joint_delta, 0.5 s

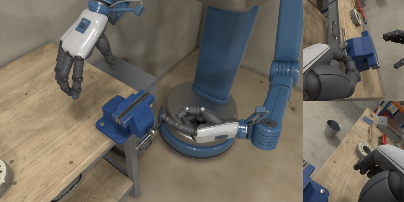R joints 54 11 -38 95 19 -101 39, 832 -39 187, 0 0 -100, 100 0 0, 136, tips 21 -15 175, 30 148 177, 6 149 178, -18 150 173, -40 147 146. L joints 8 18 7 93 97 -77 33, 655 188 70, -24 -97 9, -91 26 31, 0, tips 47 -110 134, 38 -149 175, 8 -57 91, -14 -54 83, -31 -53 77. Torso joints 444. Camera 1165 447 680, -54 -42 -73, -62 78 1

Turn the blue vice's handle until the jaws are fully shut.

R500500500501500500500500 L522553538454548450497500t500500500i503493497m500500500r500500500l500500500
